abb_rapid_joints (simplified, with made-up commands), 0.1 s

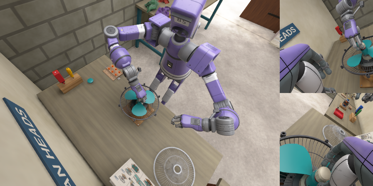R joints 110 34 -101 111 95 -44 -11, 401 31 223, 0 0 -100, 8 100 0, 34, tips 14 22 124, 24 71 125, 6 71 125, -10 40 64. L joints 39 60 14 103 106 -90 -39, 420 322 350, 15 -27 -95, -47 83 -31, 28, tips 15 -25 124, 24 -69 125, 6 -68 125, -10 -40 66. Torso joints 491. Base. Camera 760 291 1040, -41 -30 -86, -70 71 8
T_ROB_R: MoveAbsJ [109.8,34.2,-100.5,111.5,94.6,-44.2,-11.2], v10, fine, tool0;
T_ROB_R: g_MoveTo 33.9;
T_ROB_R: Set_thumb [14.5,22.0,124.1];
T_ROB_R: Set_index [24.2,70.8,125.0];
T_ROB_R: Set_middle [6.2,71.0,125.4];
T_ROB_R: Set_ring [-9.9,40.0,64.2];
T_ROB_L: MoveAbsJ [38.7,59.9,13.7,103.3,106.0,-89.5,-38.9], v10, fine, tool0;
T_ROB_L: g_MoveTo 28.2;
T_ROB_L: Set_thumb [15.2,-25.1,124.4];
T_ROB_L: Set_index [23.8,-68.7,125.3];
T_ROB_L: Set_middle [5.9,-68.0,125.1];
T_ROB_L: Set_ring [-10.0,-40.4,65.7];
Set_torso [491.2];
Set_base [0.0,0.0,0.0];

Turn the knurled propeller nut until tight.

T_ROB_R: MoveAbsJ [102.9,30.2,-91.8,101.0,109.9,-58.3,-45.1], v500, fine, tool0;
T_ROB_R: Set_thumb [14.7,21.7,124.1];
T_ROB_R: Set_index [24.1,70.8,125.0];
T_ROB_R: Set_middle [6.1,70.2,125.3];
T_ROB_R: Set_ring [-9.9,40.2,65.7];
T_ROB_L: MoveAbsJ [38.6,59.8,13.7,103.2,106.0,-89.5,-39.0], v10, fine, tool0;
T_ROB_L: g_MoveTo 28.4;
T_ROB_L: Set_thumb [15.0,-24.7,124.2];
T_ROB_L: Set_index [23.1,-69.0,125.8];
T_ROB_L: Set_middle [5.9,-68.6,125.6];
T_ROB_L: Set_ring [-9.9,-40.5,65.4];
Set_base [0.0,-0.1,0.0];
